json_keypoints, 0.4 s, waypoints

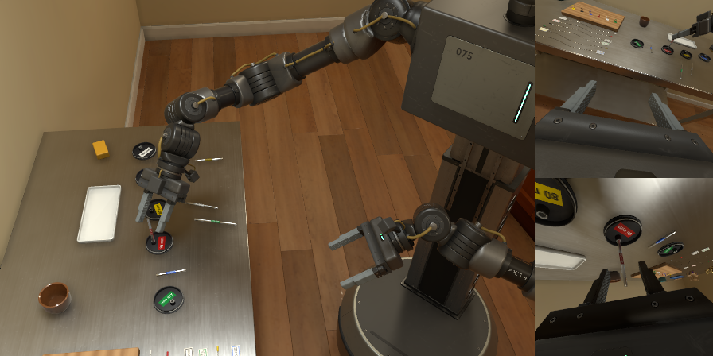R 664 -509 958, 70 12 -71, -18 98 0, 51. L 498 -76 1000, 67 -56 -49, -64 -77 0, 92. Camera 1123 257 1961, -53 -46 -71, -65 76 -1
{"right": {"points": [580.8, -523.1, 1043.2, 670.5, -543.5, 958.4, 658.1, -473.8, 958.1]}, "left": {"points": [417.7, -8.9, 1058.8, 461.8, -119.0, 999.8, 533.8, -33.2, 999.9]}}

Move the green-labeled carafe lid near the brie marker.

{"right": {"points": [573.3, -510.6, 1078.1, 678.2, -555.6, 1010.8, 640.3, -455.2, 978.1]}, "left": {"points": [417.6, -8.8, 1058.8, 461.7, -118.9, 999.8, 533.8, -33.1, 999.9]}}
